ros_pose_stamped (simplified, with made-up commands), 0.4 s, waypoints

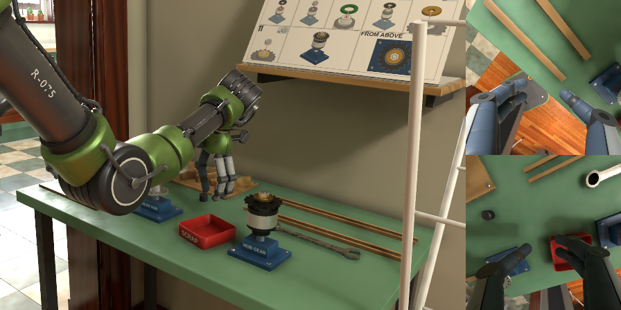R 606 35 70, -1 0 -100, 0 -100 0, 36, tips 0 -27 146, 12 26 147, -12 26 147. L 373 253 85, 0 1 -100, 83 -56 0, 50, tips 0 34 145, 12 -33 147, -12 -33 146. Base. Camera 50 -757 435, 58 76 -28, 80 -60 5
right_pose: {position: {x: 0.6055, y: 0.0347, z: 0.0697}, orientation: {x: -1.000, y: 0.001, z: 0.003, w: 0.002}}
right_gripper: {position: 0.0357}
right_thumb: {thumb_x: 0.0000, thumb_y: -0.0270, thumb_z: 0.1457}
right_index: {index_x: 0.0115, index_y: 0.0259, index_z: 0.1468}
right_middle: {middle_x: -0.0115, middle_y: 0.0258, middle_z: 0.1467}
left_pose: {position: {x: 0.3726, y: 0.2527, z: 0.0853}, orientation: {x: -0.882, y: -0.471, z: -0.002, w: 0.002}}
left_gripper: {position: 0.0502}
left_thumb: {thumb_x: 0.0000, thumb_y: 0.0341, thumb_z: 0.1454}
left_index: {index_x: 0.0115, index_y: -0.0333, index_z: 0.1467}
left_middle: {middle_x: -0.0115, middle_y: -0.0331, middle_z: 0.1465}
base: {forward: 0.0000, left: 0.0000, turn_left: 0.000}

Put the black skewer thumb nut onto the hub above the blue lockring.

right_pose: {position: {x: 0.6578, y: 0.1517, z: 0.0437}, orientation: {x: -1.000, y: 0.008, z: 0.000, w: -0.001}}
right_gripper: {position: 0.0356}
right_thumb: {thumb_x: 0.0000, thumb_y: -0.0273, thumb_z: 0.1457}
right_index: {index_x: 0.0115, index_y: 0.0250, index_z: 0.1464}
right_middle: {middle_x: -0.0115, middle_y: 0.0256, middle_z: 0.1463}
left_pose: {position: {x: 0.3726, y: 0.2535, z: 0.0848}, orientation: {x: -0.882, y: -0.471, z: -0.002, w: 0.002}}
left_gripper: {position: 0.0510}
left_thumb: {thumb_x: 0.0000, thumb_y: 0.0344, thumb_z: 0.1454}
left_index: {index_x: 0.0115, index_y: -0.0341, index_z: 0.1467}
left_middle: {middle_x: -0.0115, middle_y: -0.0338, middle_z: 0.1464}
base: {forward: 0.0001, left: 0.0001, turn_left: 0.000}
